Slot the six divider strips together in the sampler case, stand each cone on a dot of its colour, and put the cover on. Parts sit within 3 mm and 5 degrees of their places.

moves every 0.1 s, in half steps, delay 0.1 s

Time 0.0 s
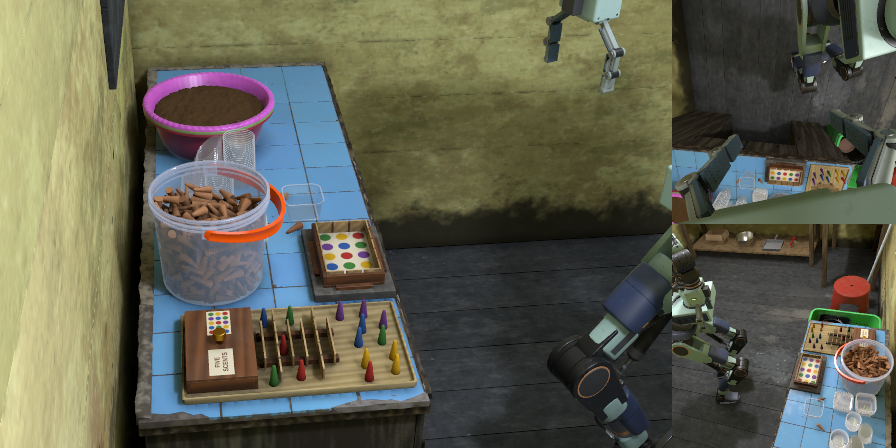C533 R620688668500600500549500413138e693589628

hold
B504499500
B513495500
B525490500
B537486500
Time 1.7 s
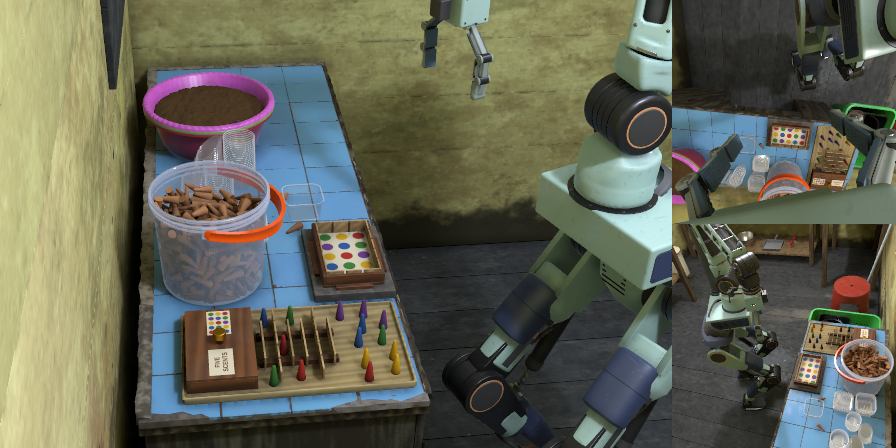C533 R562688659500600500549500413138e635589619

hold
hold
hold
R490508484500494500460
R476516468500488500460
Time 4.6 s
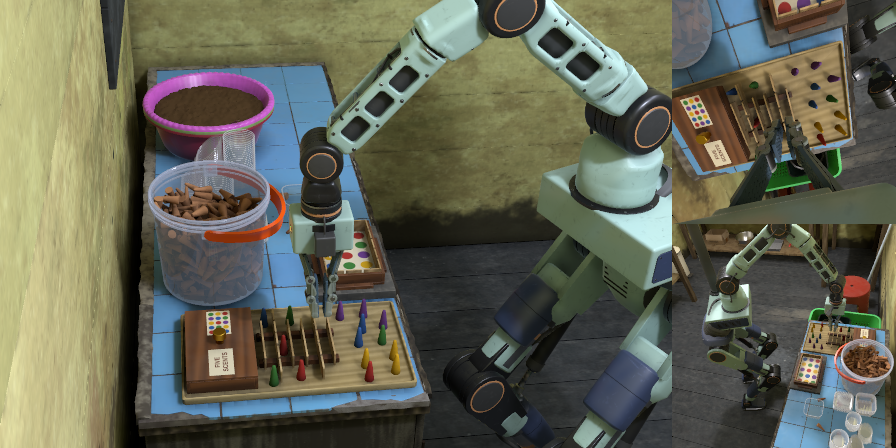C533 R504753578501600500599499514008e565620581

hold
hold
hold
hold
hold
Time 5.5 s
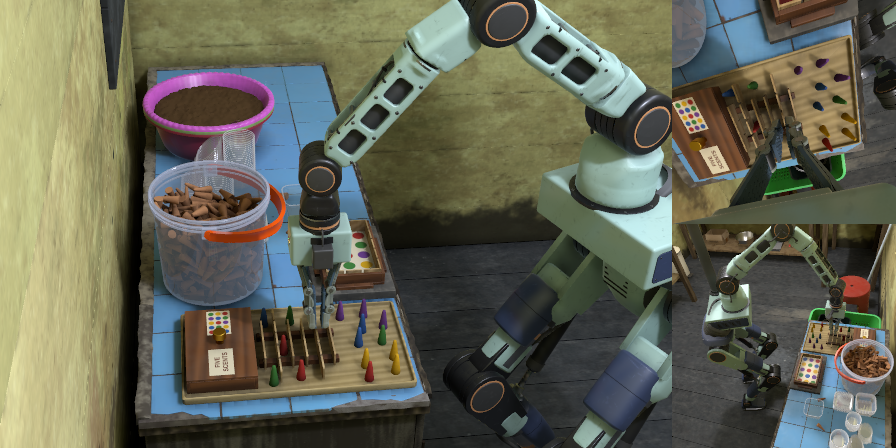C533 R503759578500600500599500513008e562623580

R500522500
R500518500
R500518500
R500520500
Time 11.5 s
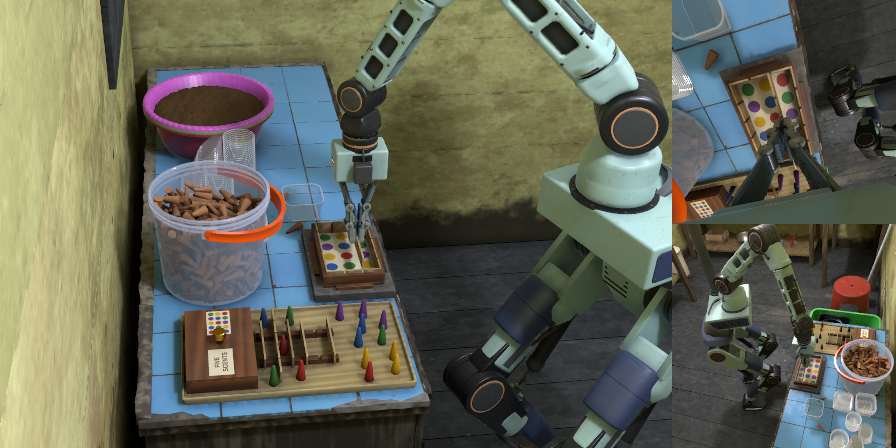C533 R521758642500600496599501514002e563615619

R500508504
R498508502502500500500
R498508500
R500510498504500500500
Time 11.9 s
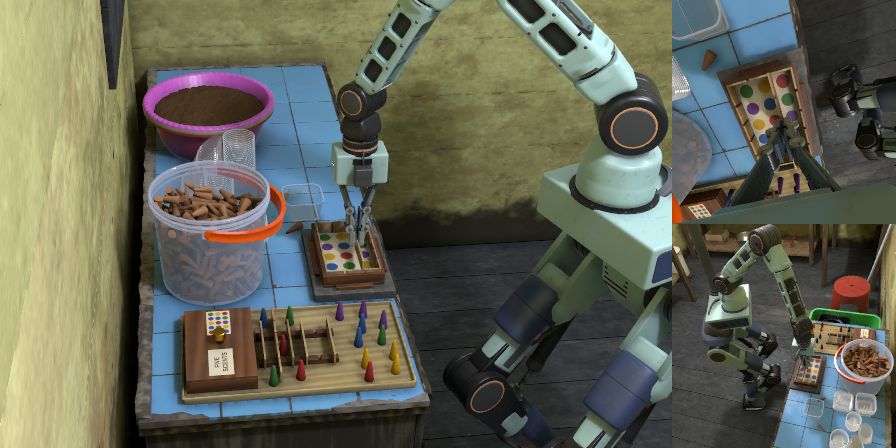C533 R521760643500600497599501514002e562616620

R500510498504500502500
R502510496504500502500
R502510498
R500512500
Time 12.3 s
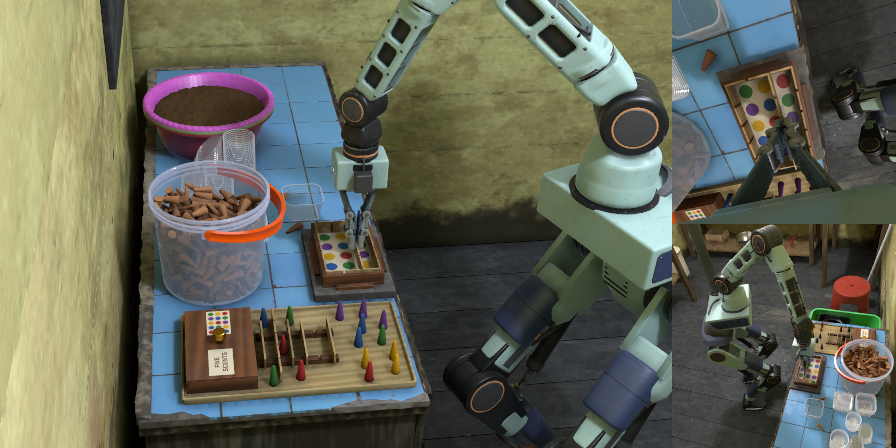C533 R521762642498600499599502514002e561617619

R500510500
R500506500
hold
hold
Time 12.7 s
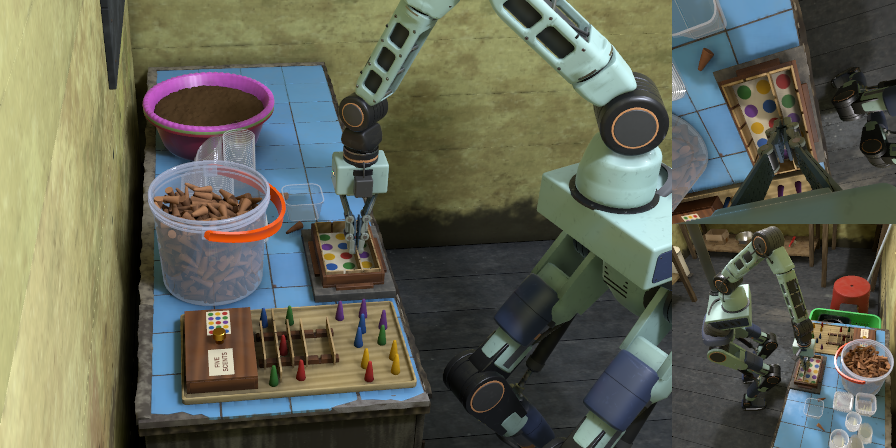C533 R521764642498600500599502514002e560618619

R500502500500500498510
R500502500500500498503
R500502500500500500500
R500500500
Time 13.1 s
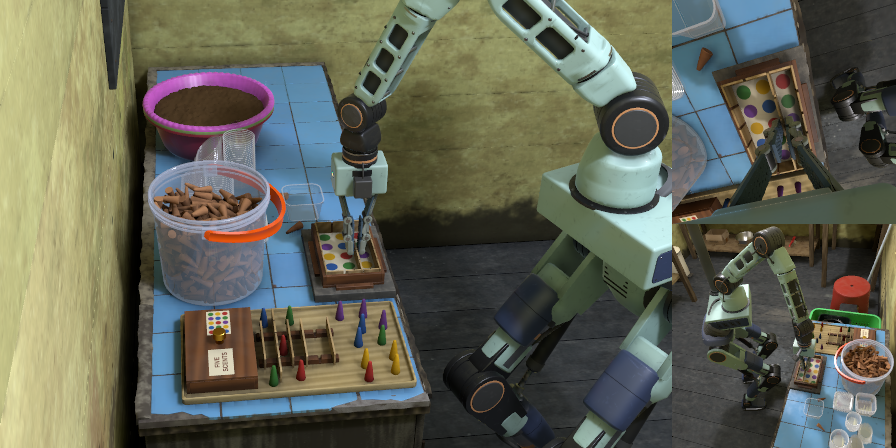C533 R521764642499600500599501514008e560619618

hold
hold
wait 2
R500478500
R498458494
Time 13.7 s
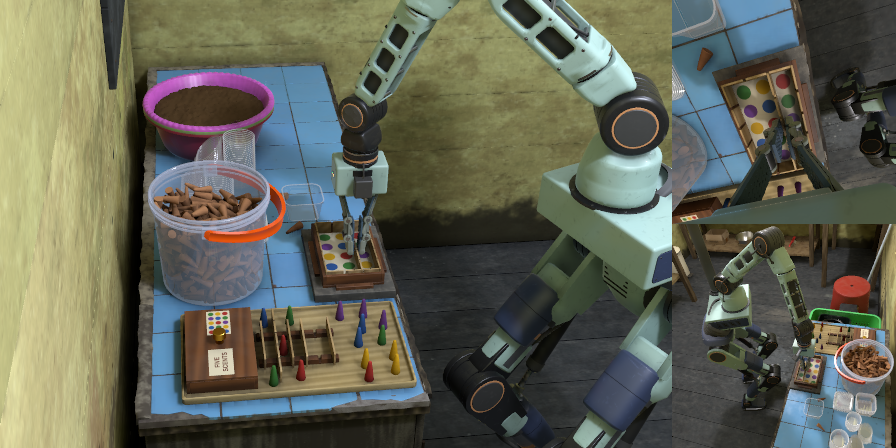C533 R521764642499600500599501514008e560619619

R482464468
R464486440
R454498422
R452500416e484516438
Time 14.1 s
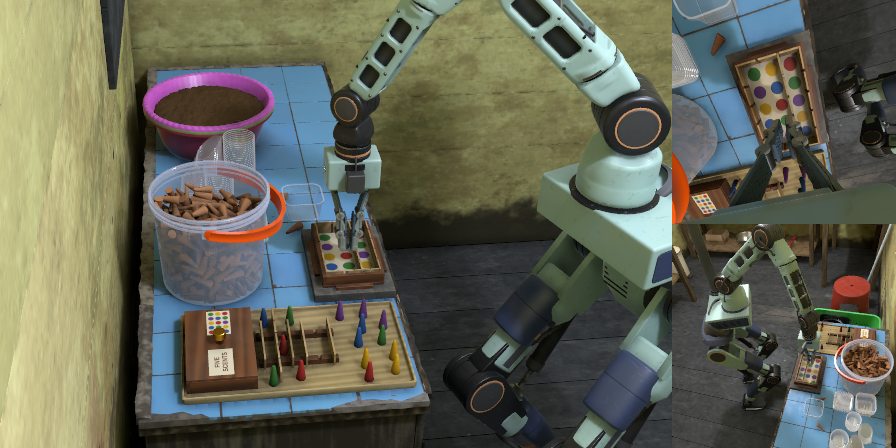C533 R516757633499600500599501514008e562615613

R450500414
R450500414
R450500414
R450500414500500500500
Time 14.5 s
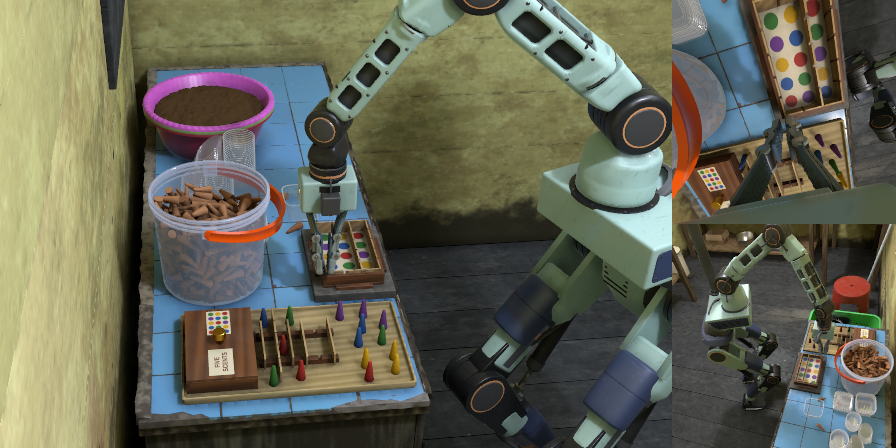C533 R504757614499600500599501514008e559619600

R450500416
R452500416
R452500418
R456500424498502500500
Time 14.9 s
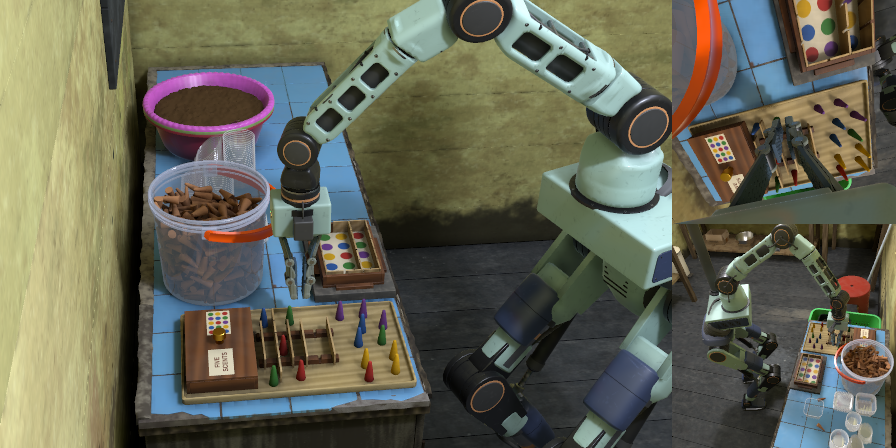C533 R494757596500600500599500514008e557625590

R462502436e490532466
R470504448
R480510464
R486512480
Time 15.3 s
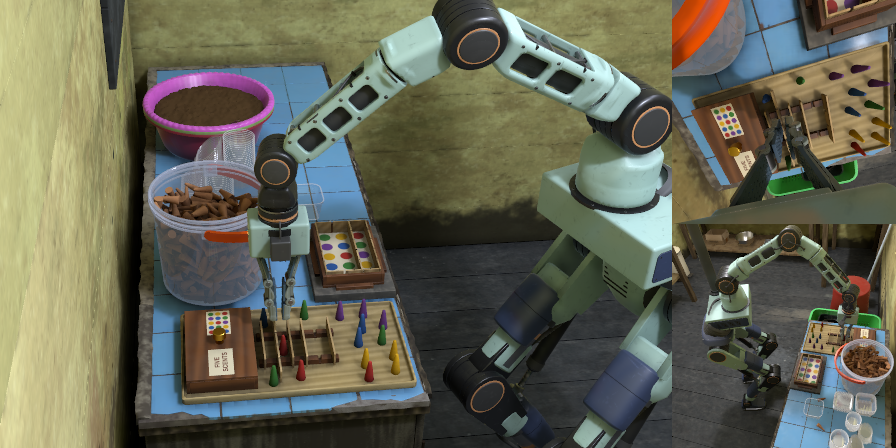C533 R486758582500600500599500513008e555632582

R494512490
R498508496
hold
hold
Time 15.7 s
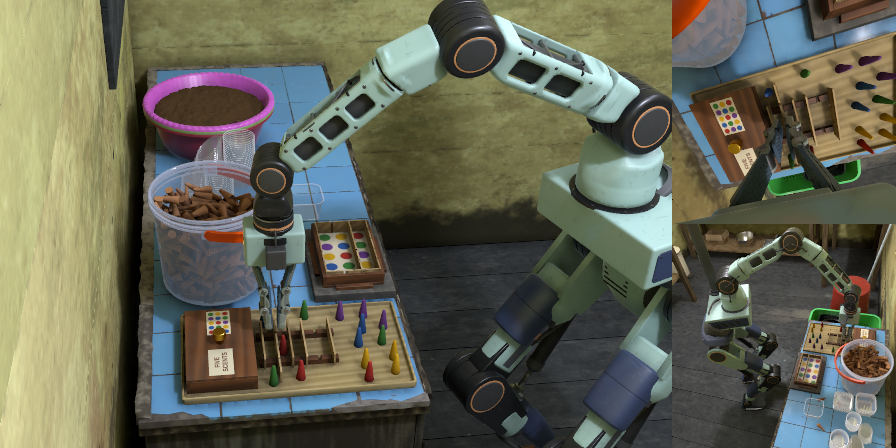C533 R485760581500600500599500513008e553635581

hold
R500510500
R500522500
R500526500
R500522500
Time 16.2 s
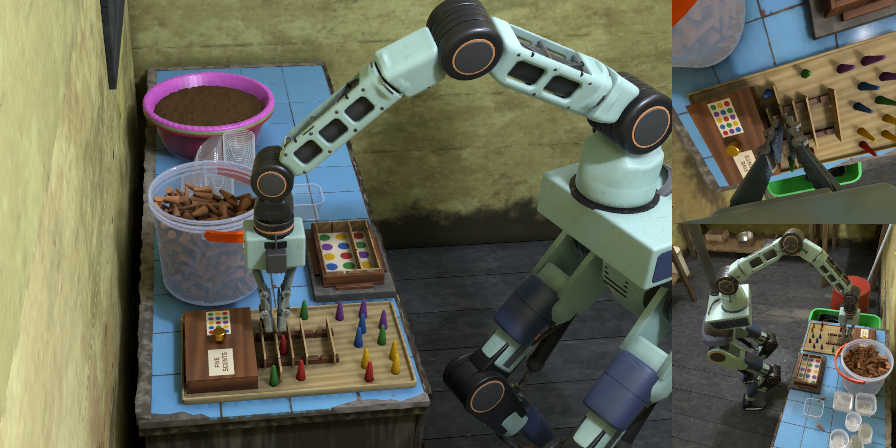C533 R485762581500600500599500513008e553636581

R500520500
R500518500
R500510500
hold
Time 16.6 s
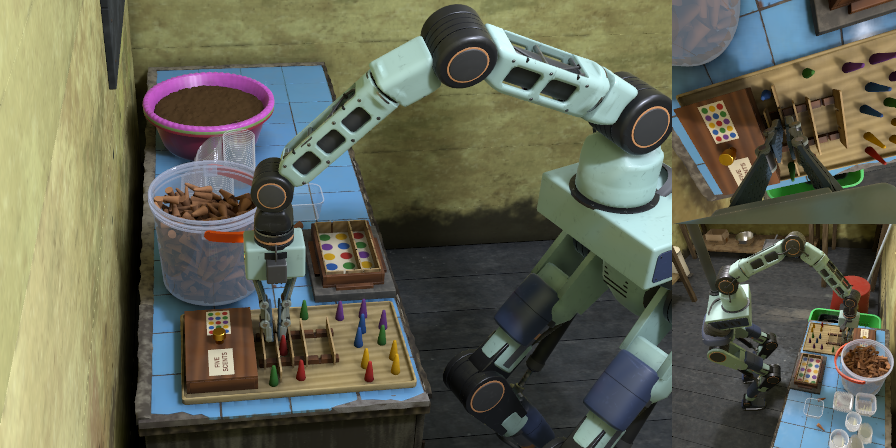C533 R485767581500600500599500513008e551639581

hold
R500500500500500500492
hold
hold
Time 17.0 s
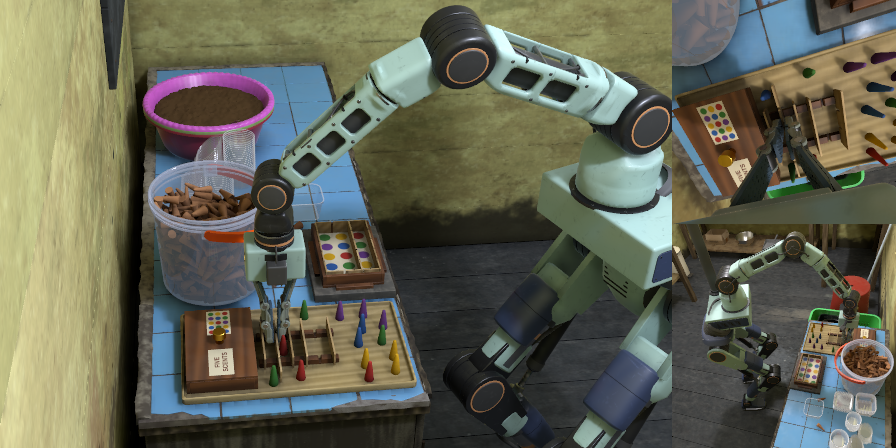C533 R485767581500600500599500513003e551639581

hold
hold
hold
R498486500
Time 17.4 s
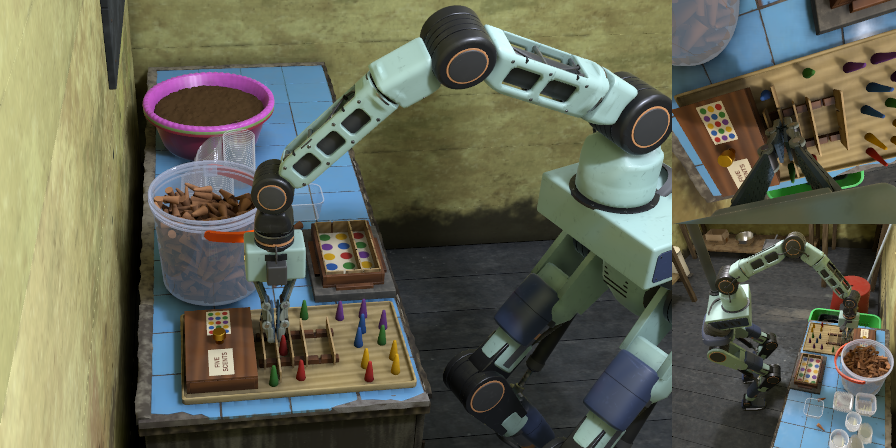C533 R485767581500600500599500513002e551639581

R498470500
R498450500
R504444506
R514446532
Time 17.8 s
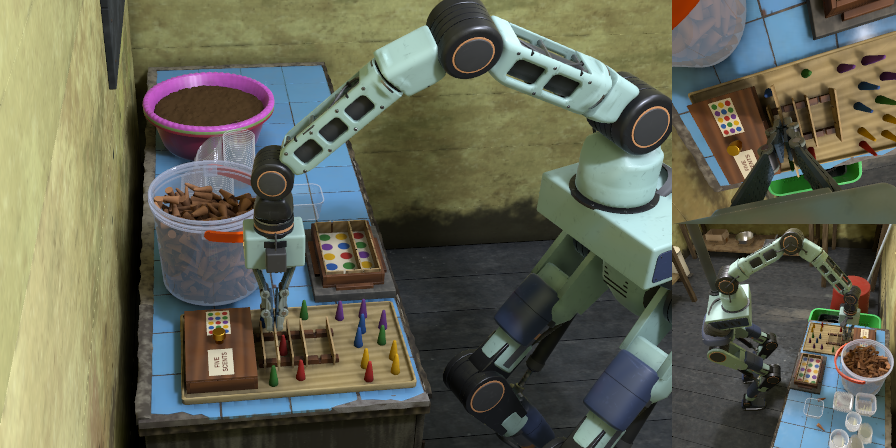C533 R484760581499600499599501513002e553636581

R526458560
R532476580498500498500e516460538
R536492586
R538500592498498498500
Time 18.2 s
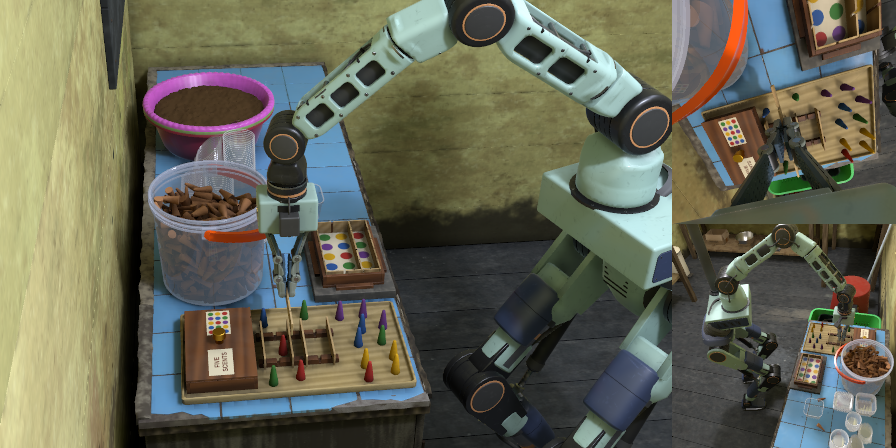C533 R490752594500600499599501513002e557626587

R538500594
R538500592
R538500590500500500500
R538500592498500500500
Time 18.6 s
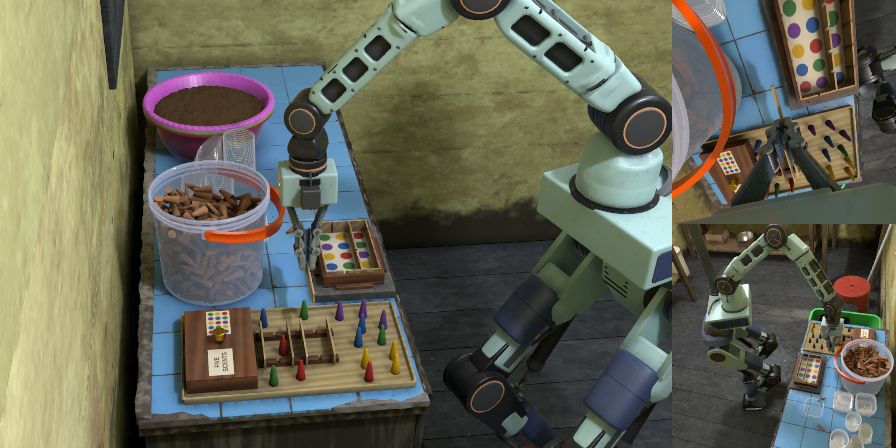C533 R499752615500600498599500514002e559620599

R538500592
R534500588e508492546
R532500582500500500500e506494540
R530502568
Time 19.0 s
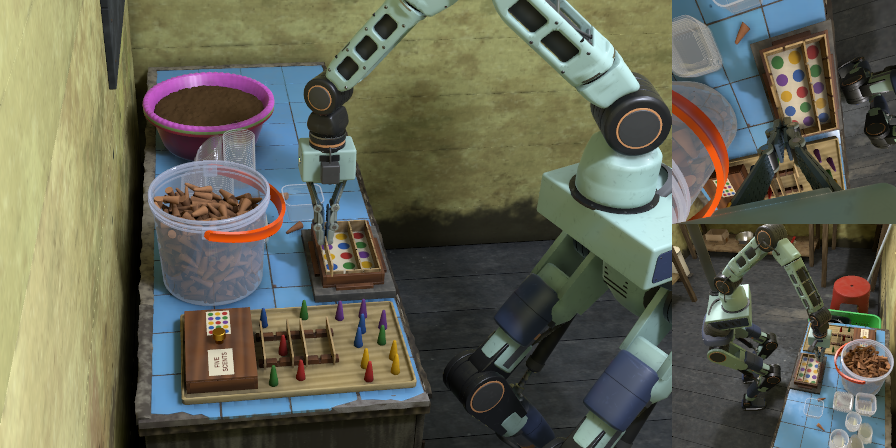C533 R507752634500600496599501514002e561617611

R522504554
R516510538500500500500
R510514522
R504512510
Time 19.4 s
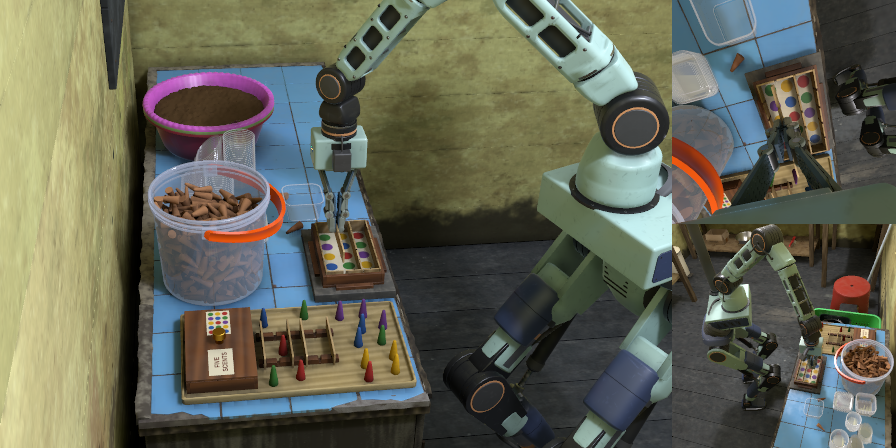C533 R512754645499600496599501514002e561617618

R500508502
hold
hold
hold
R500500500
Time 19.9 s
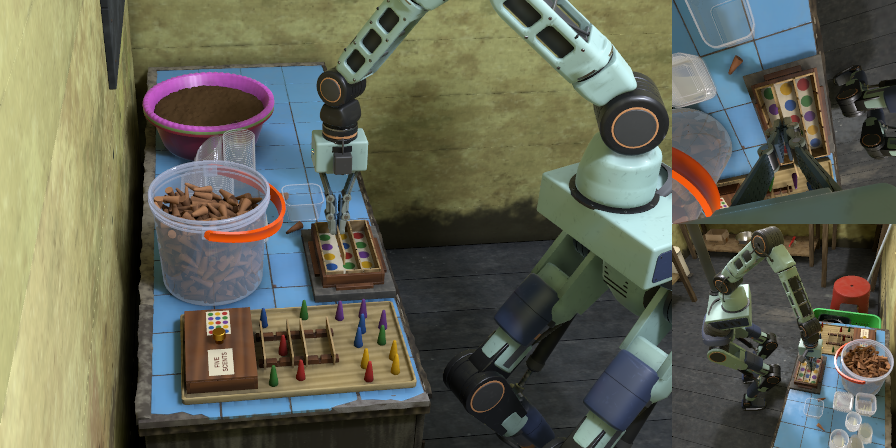C533 R512755646499600496599501514002e561618619

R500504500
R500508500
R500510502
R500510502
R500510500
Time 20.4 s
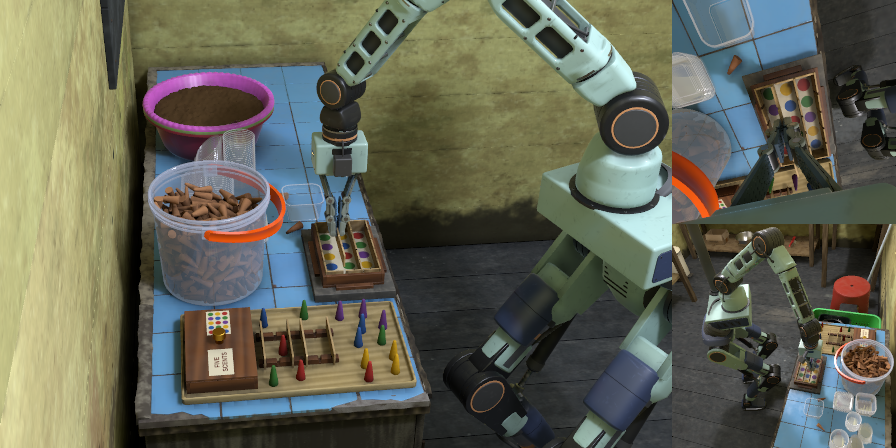C533 R512757646500600496599501514002e560619620

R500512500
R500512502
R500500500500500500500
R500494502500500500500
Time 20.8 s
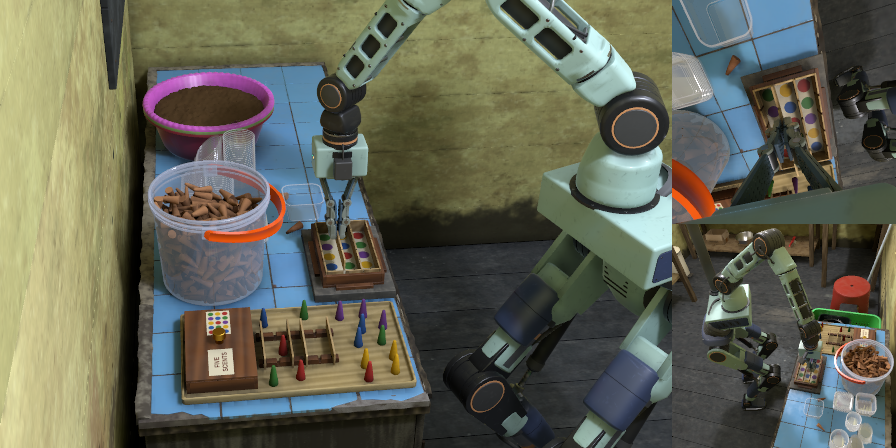C533 R512758646500600496599501514002e559620620

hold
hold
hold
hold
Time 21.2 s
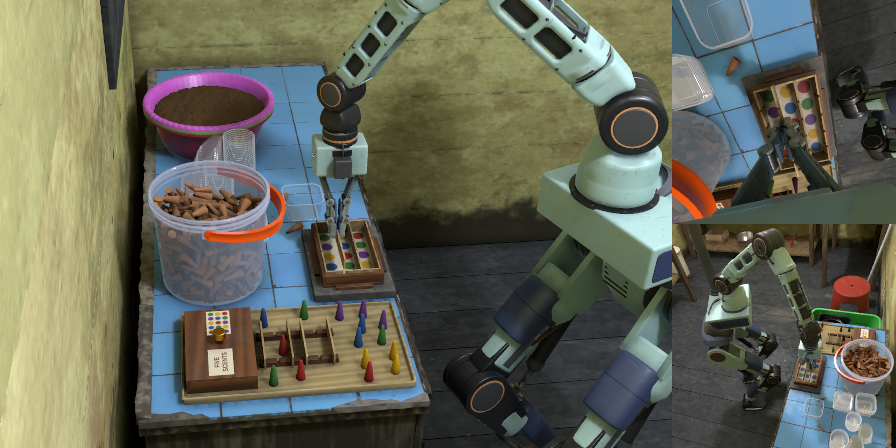C533 R512758646500600496599501514002e559619620

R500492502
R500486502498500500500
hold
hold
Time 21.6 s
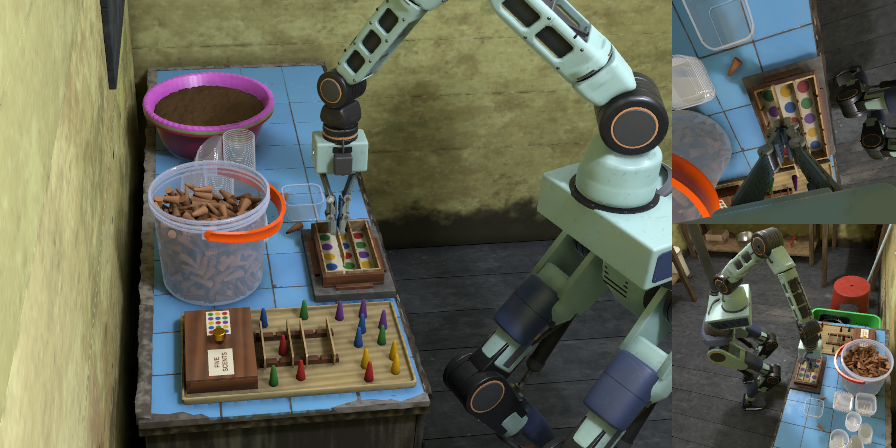C533 R512756647499600495599501514002e560619621

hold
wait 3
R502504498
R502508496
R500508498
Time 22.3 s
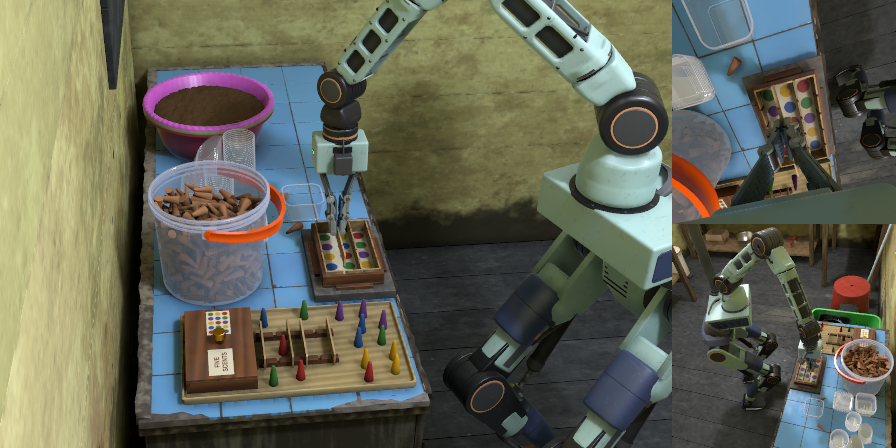C533 R512756646500600495599501514002e560619621

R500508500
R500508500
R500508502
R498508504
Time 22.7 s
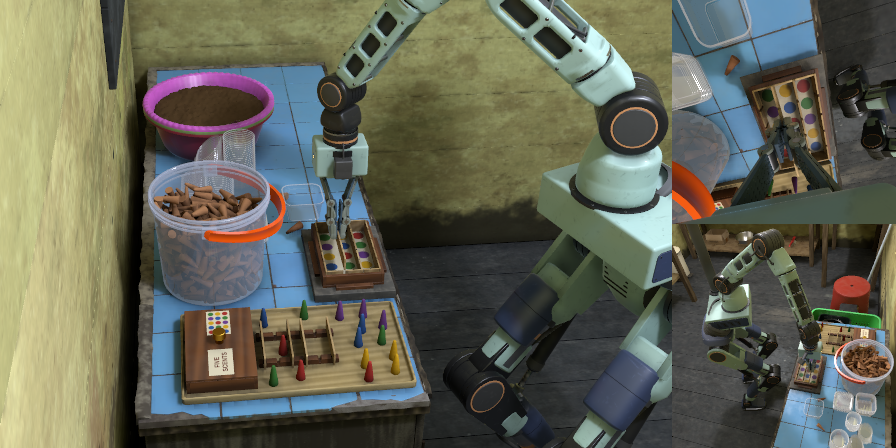C533 R512758646500600495599501514002e559620621

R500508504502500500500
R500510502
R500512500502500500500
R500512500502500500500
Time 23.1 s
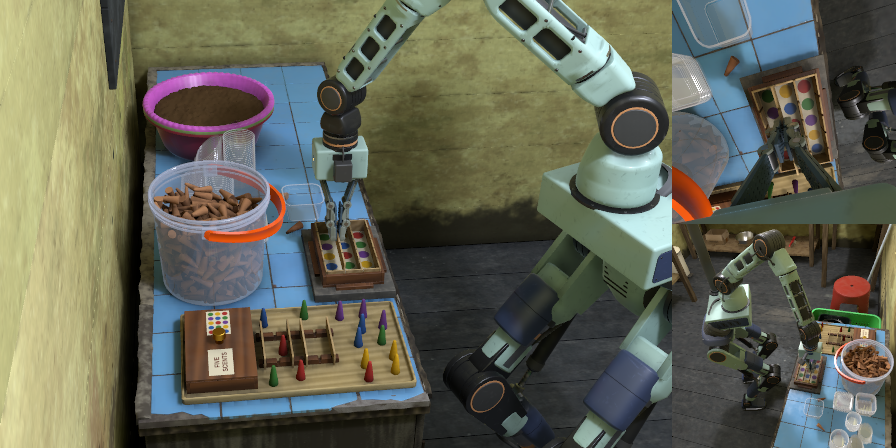C533 R512760646499600497599501514002e559620621

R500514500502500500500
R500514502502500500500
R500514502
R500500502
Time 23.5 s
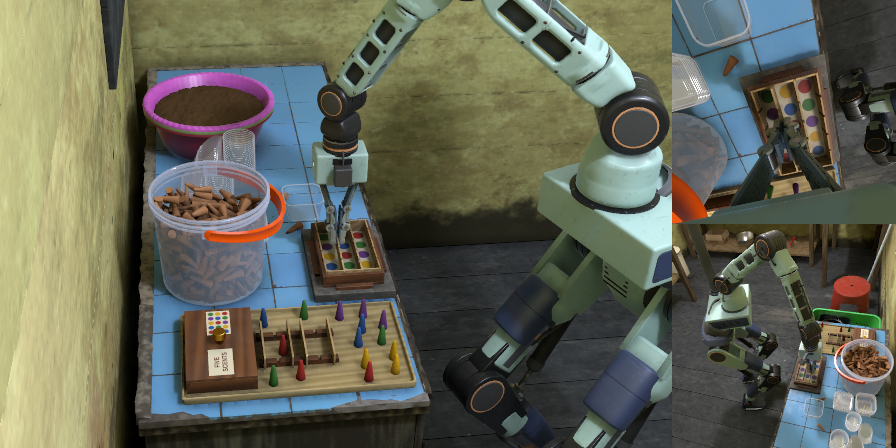C533 R512761646499600498599501514002e558621619

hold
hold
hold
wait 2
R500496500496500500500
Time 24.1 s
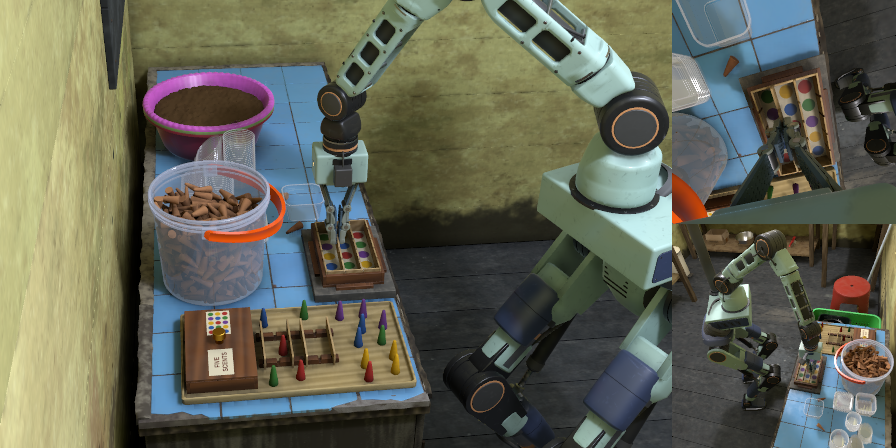C533 R512761646499600499599501514002e558621619

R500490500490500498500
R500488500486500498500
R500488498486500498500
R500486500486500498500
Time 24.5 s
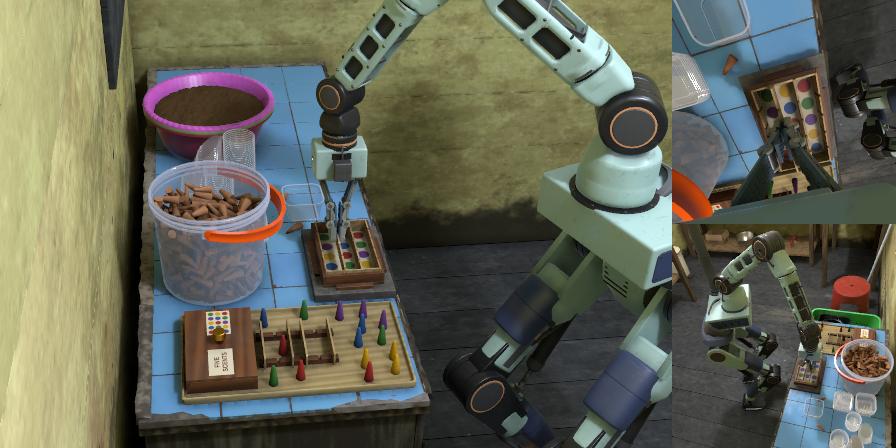C533 R512759646500600493599501514002e559621623

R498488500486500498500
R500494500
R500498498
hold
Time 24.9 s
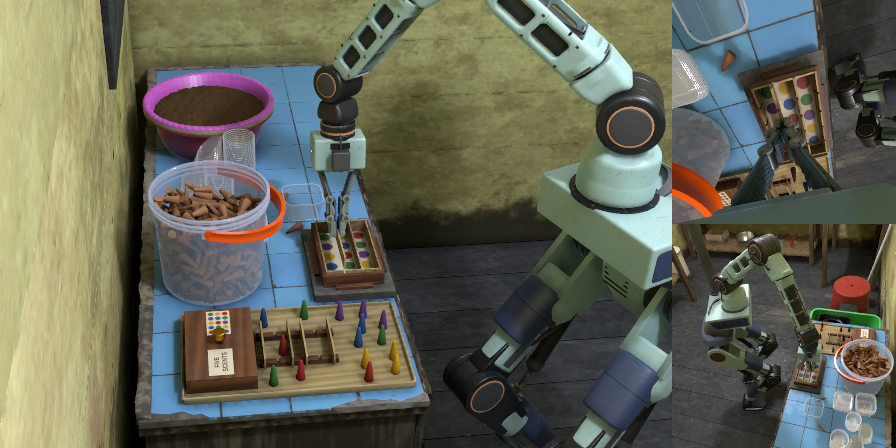C533 R512757646502599484599501514002e560621628

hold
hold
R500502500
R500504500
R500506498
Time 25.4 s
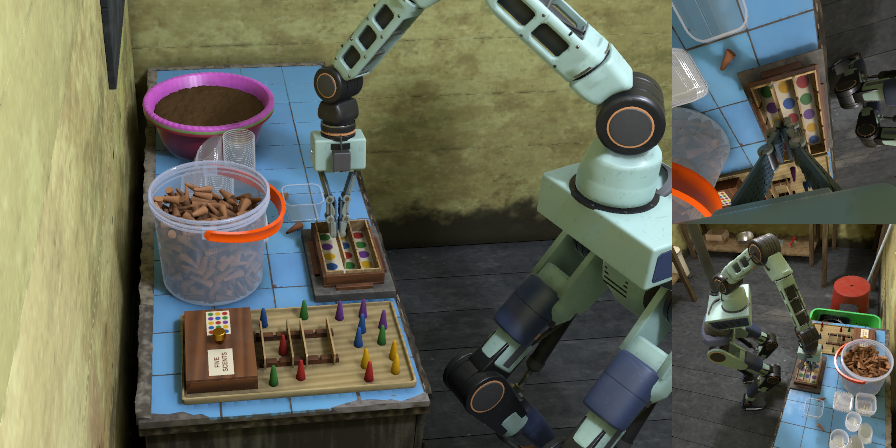C533 R512757646502599484599501514002e560621628

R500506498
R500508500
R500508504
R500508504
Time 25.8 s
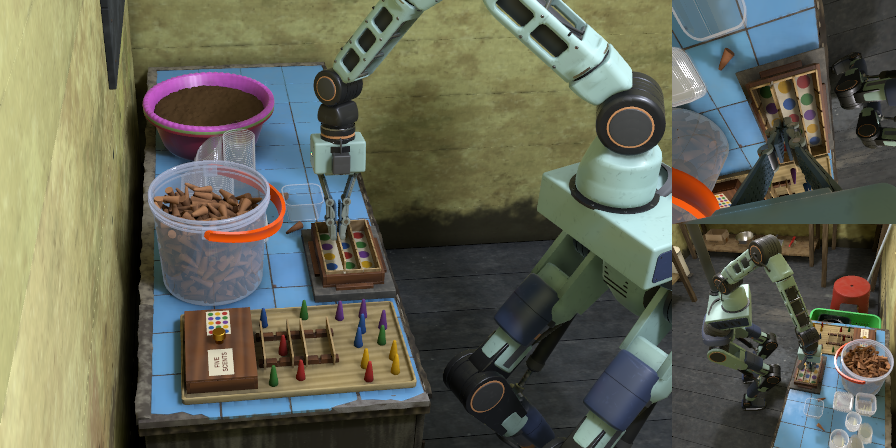C533 R512759646502599484599501514002e559622628

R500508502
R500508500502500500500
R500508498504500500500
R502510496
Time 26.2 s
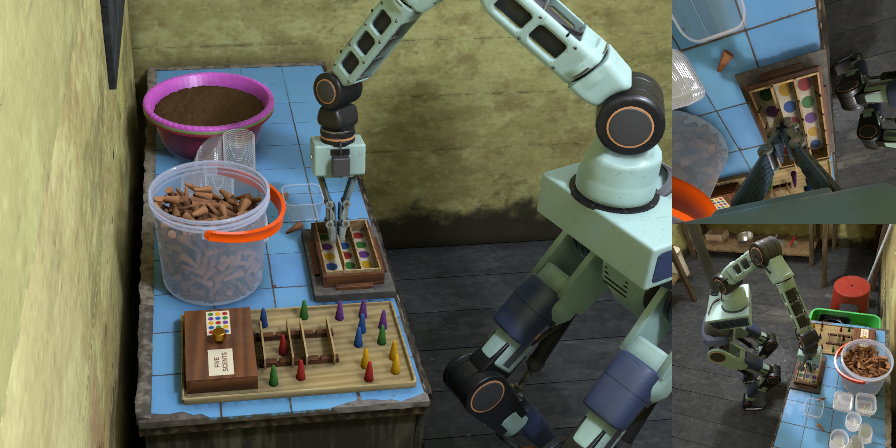C533 R512760646502599485599501514003e558623629

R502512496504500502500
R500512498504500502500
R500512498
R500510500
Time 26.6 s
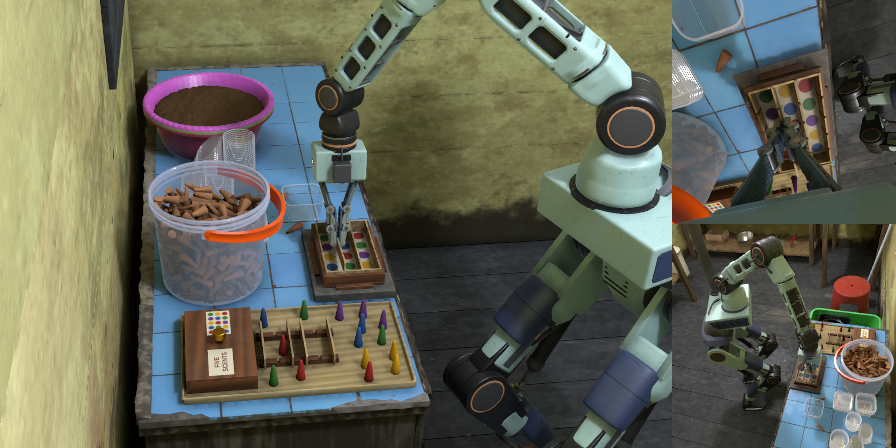C533 R512762646501599487599501514002e558623628

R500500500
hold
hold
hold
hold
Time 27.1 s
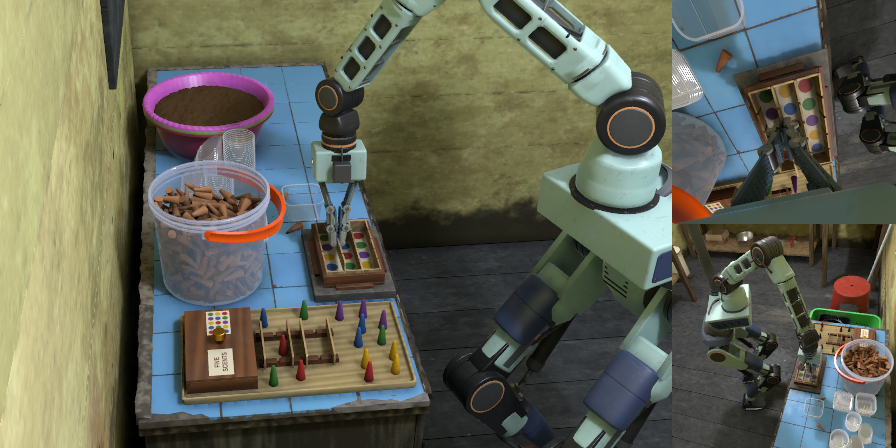C533 R512762646501599487599501514002e558623628

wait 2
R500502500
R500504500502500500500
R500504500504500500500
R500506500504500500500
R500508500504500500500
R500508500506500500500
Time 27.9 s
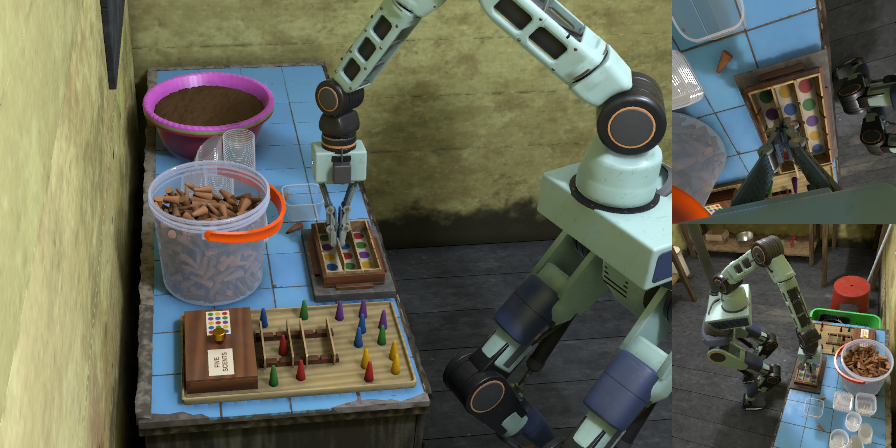C533 R512762646501599489599501514002e558623627

R500508502
R500508502502500500500
R500508502502500500500
R500506502500500500510
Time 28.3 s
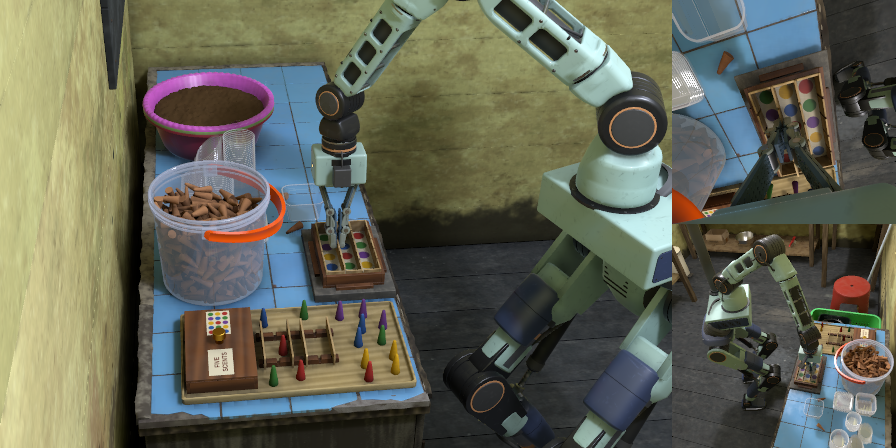C533 R512763646500600493599501514002e557623624

R500504502498500500503
hold
hold
hold
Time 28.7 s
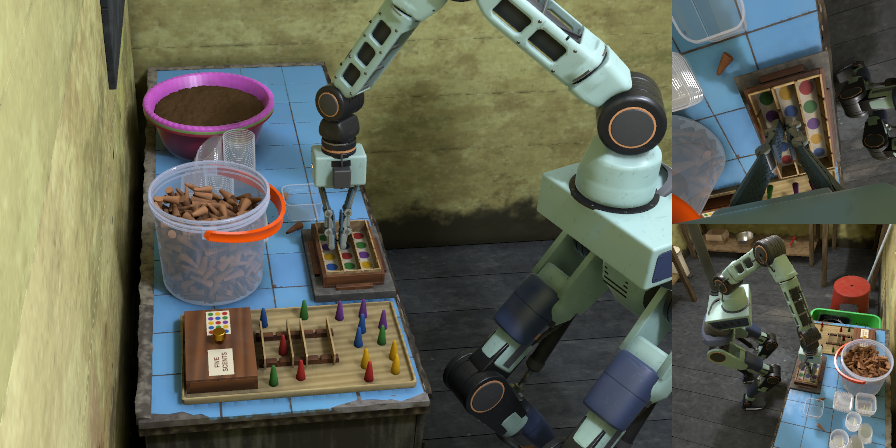C533 R512764646500600492599501513008e557623625

hold
R500478500
R500460494
R498466460502500500500
R496486424504500500500
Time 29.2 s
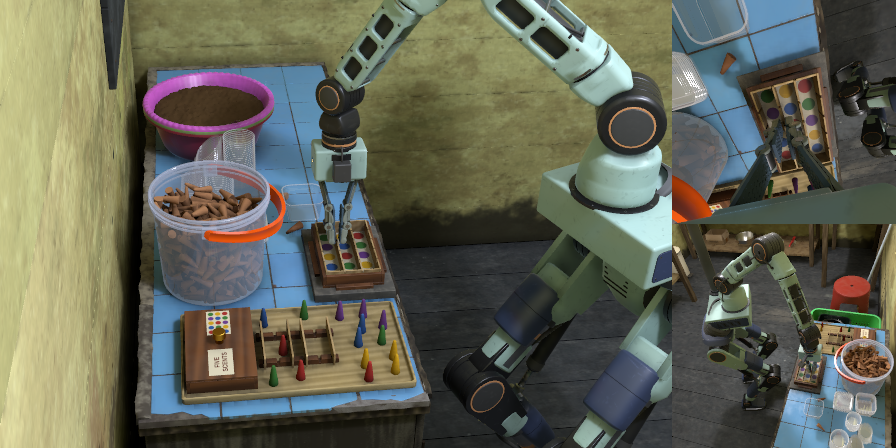C533 R512759646500600492599501513008e559621624

R494498400
R494500394504500500500
R496500392504500500500
R496500392504500500500e504500422
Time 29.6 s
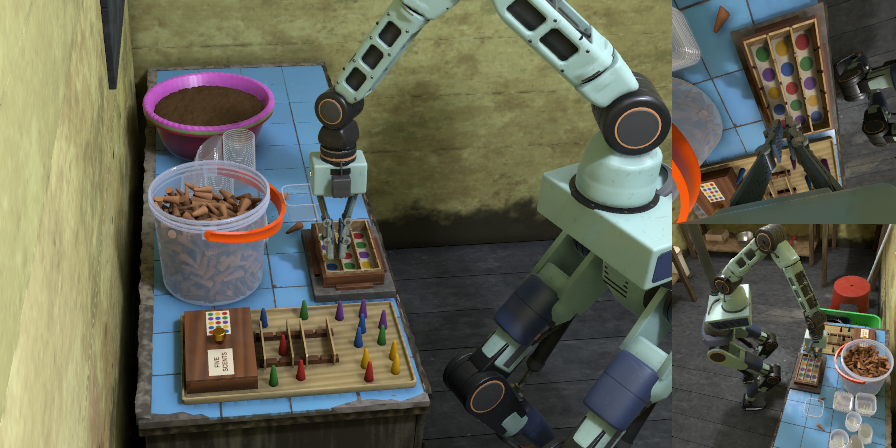C533 R511758626500600495599501513008e560618611

R496502394e506504420
R494502394504500500500e508506426
R494500396504500500500e510506432
R496500400502500500500e510508436
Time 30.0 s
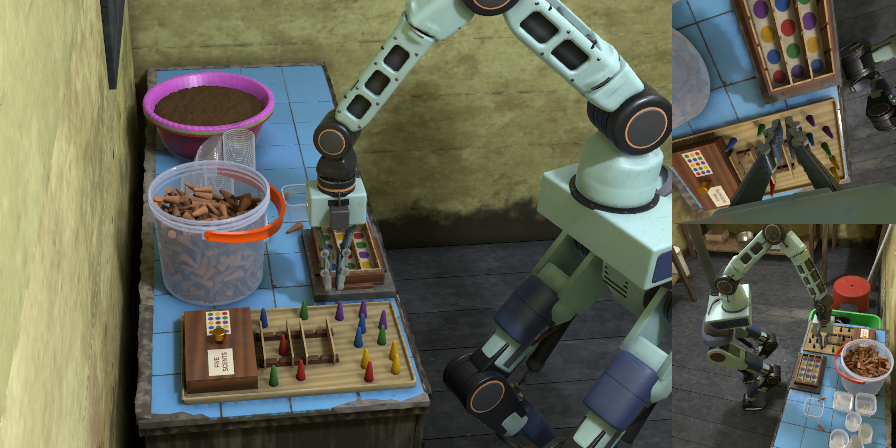C533 R509758602500600498599500513008e562618594

R496502414502500500500e510512444
R496506432502500500500
R496510452
R498512470500500500500
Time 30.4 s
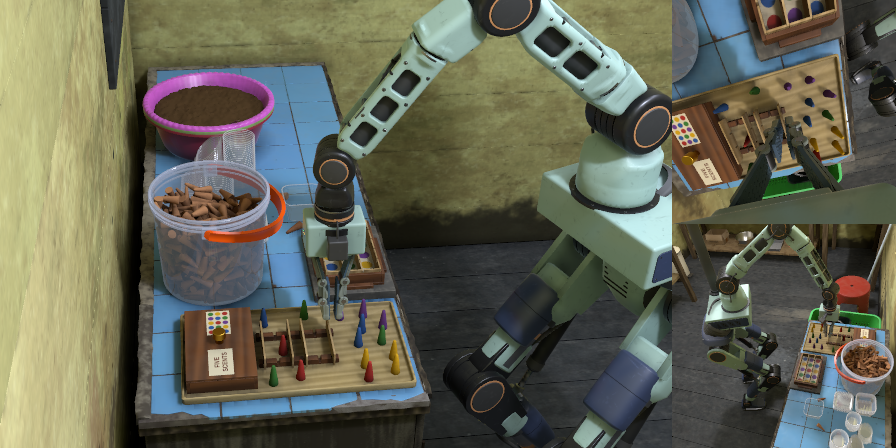C533 R508758583500600500599500513008e564620581

R500512486
R500510496
hold
hold
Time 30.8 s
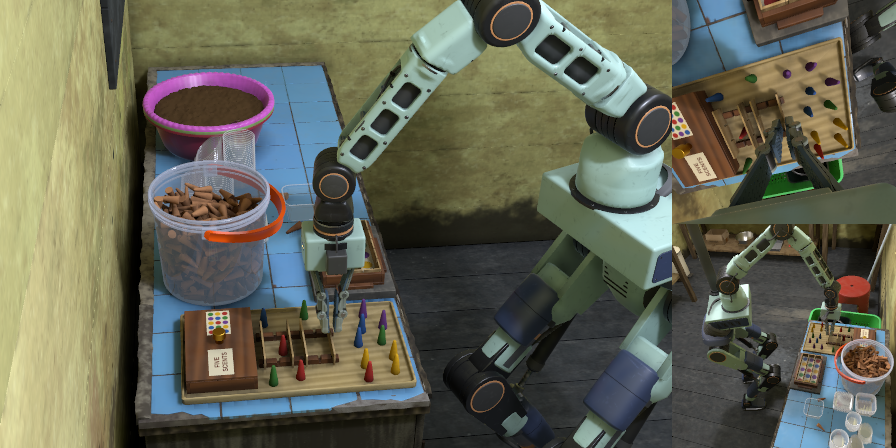C533 R508761579500600501599500513008e563622579

hold
R500510500
R502520500
R500524500
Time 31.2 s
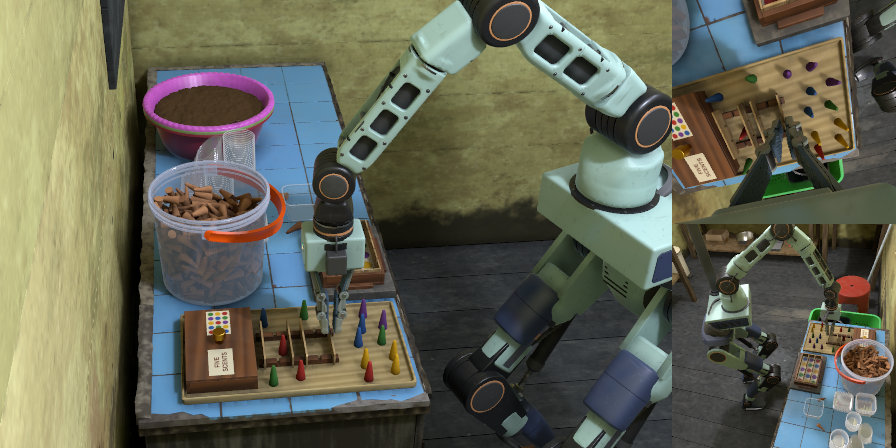C533 R508762579500600500599500513008e563623579

R500522500
R500520500
R500516500
R500510500
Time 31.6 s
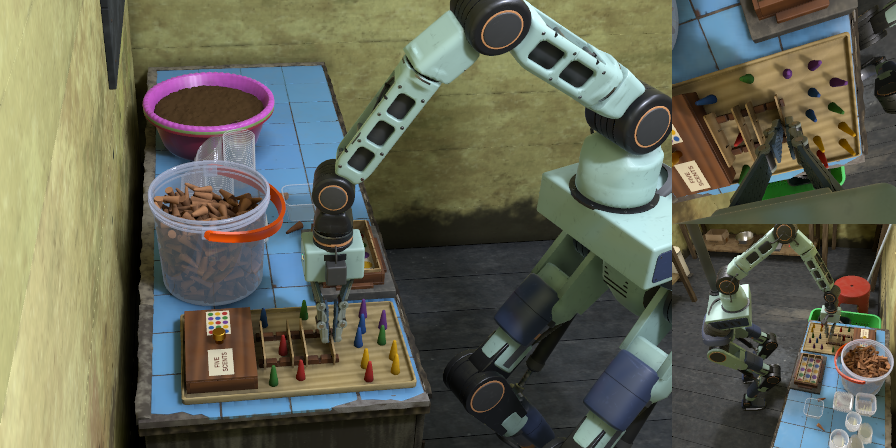C533 R508766579500600500599500513008e560626579

hold
hold
R500500500500500500492
hold
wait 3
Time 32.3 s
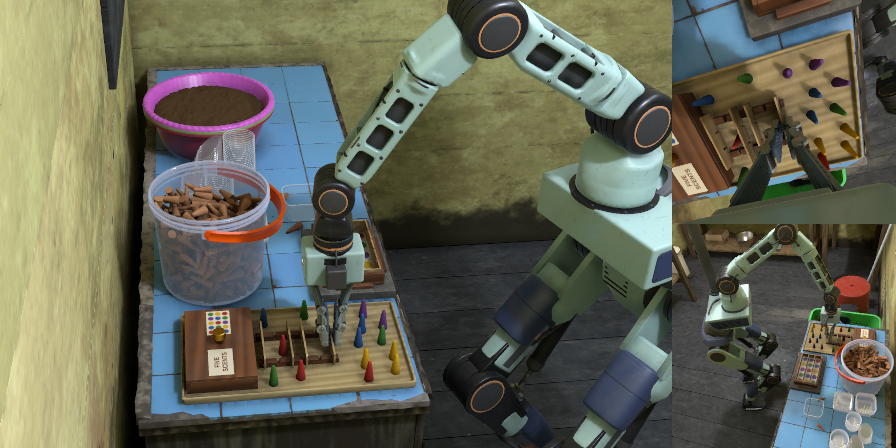C533 R508768579500600500599500513008e560627579

hold
hold
hold
hold
hold
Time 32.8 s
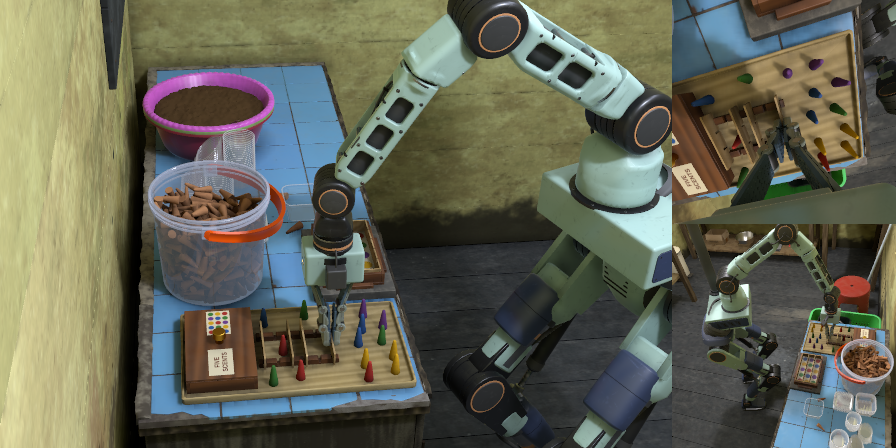C533 R508768579500600500599500513002e560627579

R500488500
R500476500
R500462502
R502454506500504500500
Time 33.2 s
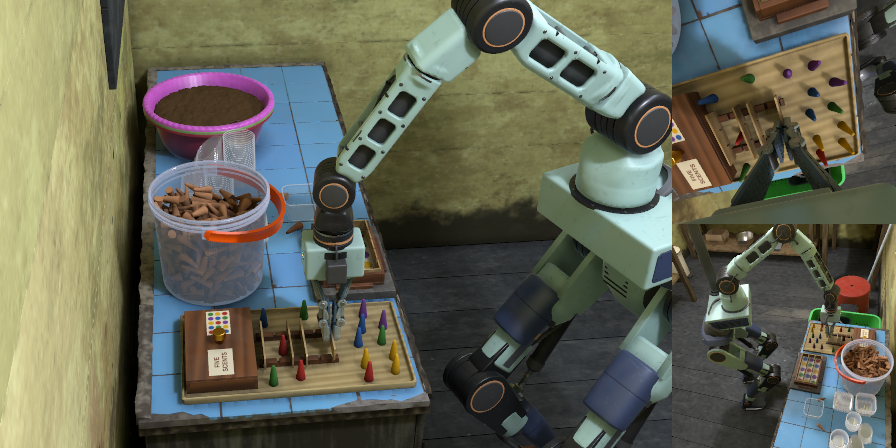C533 R508764579500600500599500513002e561625579

R504446528500524500500
R504446554500546502500
R506466580498558502500e516474524
R508488596498560500500e500486530
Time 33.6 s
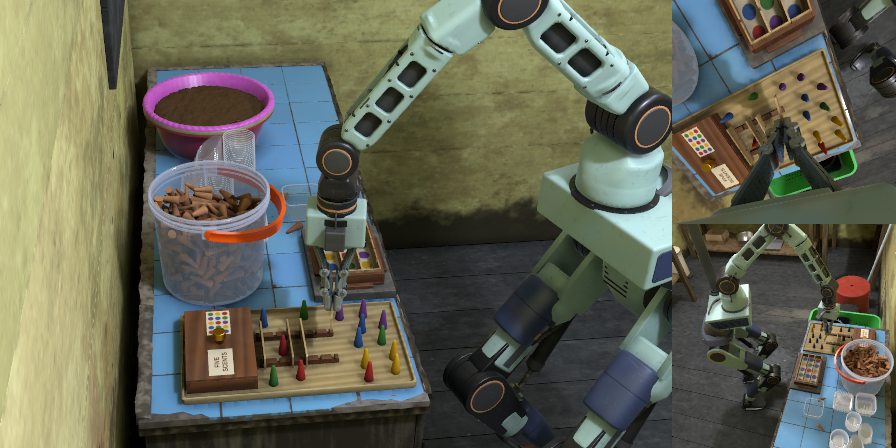C533 R509753588498600500599502490002e567617582

R508498602498558500500e492494536
R508500602500558502500e492496536
R510500602500558502500e490498536
R510500602500558502500e488500534
